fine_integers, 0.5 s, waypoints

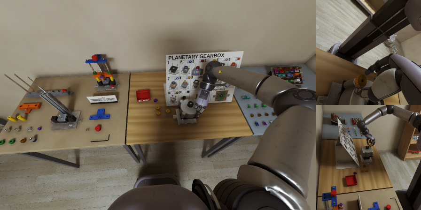R 435 -237 132, 1 0 -100, -89 46 -1, 18, tips 12 19 104, 12 61 106, 5 37 56, -8 35 49. Base. Camera 122 -7 669, 55 -4 -83, -7 -100 0
43458,-23701,13216,-16278,26822,-81,1767,1217,1871,10419,1206,6127,10562,548,3671,5579,-840,3459,4910,0,0,0

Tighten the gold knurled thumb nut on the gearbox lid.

43498,-23777,13234,-29328,11161,36,1782,1233,1861,10419,1202,6123,10507,548,3631,6116,-840,3347,5508,5,2,4
